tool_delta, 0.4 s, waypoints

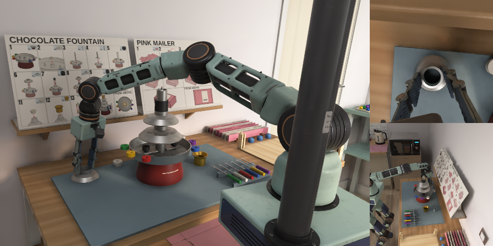R -324 463 960, -17 98 11, 56 0 83, 46. Base. Camera 1358, 1 29 96, 100 -5 0

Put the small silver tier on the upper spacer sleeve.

R503502473500500500491
